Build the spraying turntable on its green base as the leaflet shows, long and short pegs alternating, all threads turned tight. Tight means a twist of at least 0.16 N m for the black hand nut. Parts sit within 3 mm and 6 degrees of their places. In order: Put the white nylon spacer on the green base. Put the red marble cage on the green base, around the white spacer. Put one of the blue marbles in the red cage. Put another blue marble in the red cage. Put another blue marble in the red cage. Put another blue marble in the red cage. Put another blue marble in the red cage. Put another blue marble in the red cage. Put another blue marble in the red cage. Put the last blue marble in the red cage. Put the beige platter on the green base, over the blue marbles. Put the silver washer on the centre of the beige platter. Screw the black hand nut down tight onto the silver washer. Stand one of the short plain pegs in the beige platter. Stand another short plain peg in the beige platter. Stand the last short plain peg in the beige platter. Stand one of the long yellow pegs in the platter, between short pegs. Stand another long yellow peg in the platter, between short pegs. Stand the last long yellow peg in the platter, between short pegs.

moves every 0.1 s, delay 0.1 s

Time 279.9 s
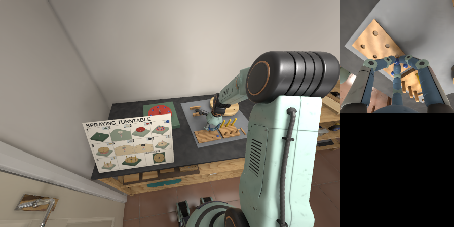C548 R563655356500600501584500554011t500487646i511506646m488507646e555528298

R467463507
R457476509
R450487510
R446495512
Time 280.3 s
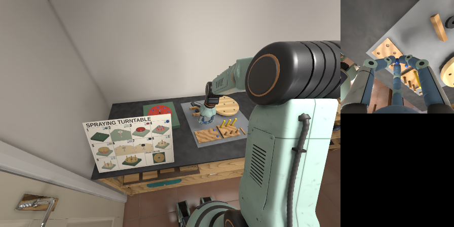C548 R547641359500600500584500554011t500487646i511506646m488507646e549522291

R446499511
R445500511
R447500511
R446500511
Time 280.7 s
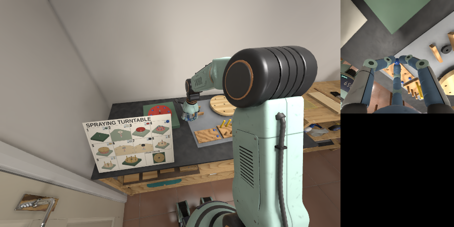C548 R524640363501600500584499554011t500487646i511506646m488507646e540525294

R447500511
R446501511500500501500
R446501511
R447500511
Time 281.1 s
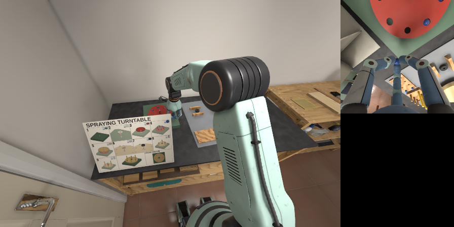C548 R500640368501600500584500554011t500487646i511506646m488507646e529532298

R447500511
R451500510
R456500509
R468500507
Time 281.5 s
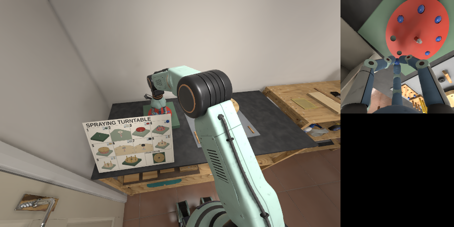C548 R477640372501600500584500554011t500487646i511506646m488507646e518541302

R480500504
R491500501
hold
hold
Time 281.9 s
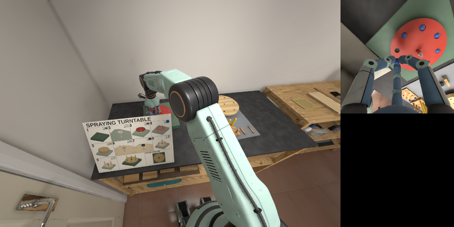C548 R470640374500600500584500554011t500487646i511506646m488507646e513547304

hold
hold
R500504500
R500510500
R500518500
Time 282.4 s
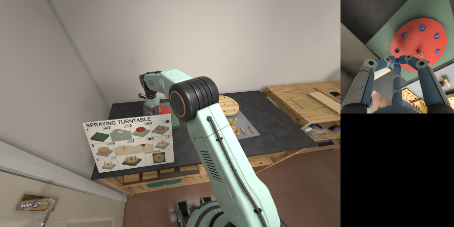C548 R470641374500600500584500554011t500487646i511506646m488507646e513547304

R500523501
R499522501
R500518500
R500512500
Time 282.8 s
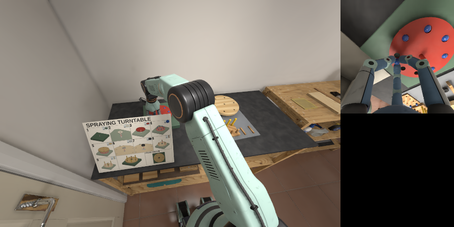C548 R470650374500600500584500554011t500487646i511506646m488507646e512551306

R500509500t500506497i491496496m508495496
Rt500502499i497499499m503498499
Rt500499500i501500500m499501500
Rt500497500i503501500m497502500
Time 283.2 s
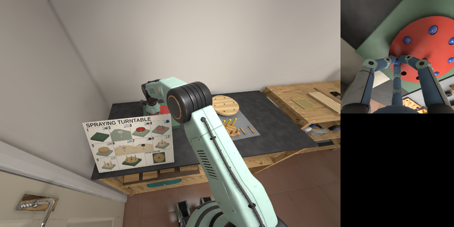C548 R470654374500600500584500554011t500487646i511507647m488507647e511553307

R500500500t500495500i504502500m496502500
Rt500494500i506504500m495503500
Rt500496500i504503500m497502500
hold
